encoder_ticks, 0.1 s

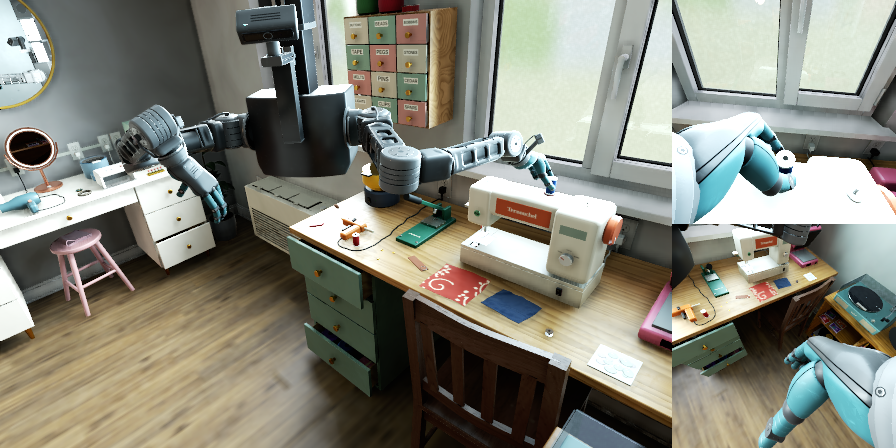R joints 93 32 -70 86 109 -107 -19, 480 -128 1211, -28 -40 -87, 3 90 -43, 96, tips 15 -12 123, 21 106 124, 4 106 125, -13 107 122. L joints 86 13 95 122 -72 -39 35, 58 776 1085, 17 58 -79, 96 -28 0, 12, tips 14 -27 124, 15 -64 125, 7 -44 66, -10 -42 59. Torso joints 394. Base. Camera 1297 443 1616, -85 -24 -47, -22 97 -9
3105,2410,1250,3021,3289,831,1828,96,15,-12,123,21,106,124,4,106,125,-13,107,122,3031,2198,3132,3432,1232,1609,2446,12,14,-27,124,15,-64,125,7,-44,66,-10,-42,59,394,0,0,2048

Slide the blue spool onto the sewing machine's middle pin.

3105,2410,1250,3021,3289,831,1828,96,15,-12,123,21,106,124,4,106,125,-13,107,122,3034,2197,3127,3432,1225,1606,2447,0,14,-35,122,16,-59,124,7,-45,66,-10,-42,59,394,0,0,2048
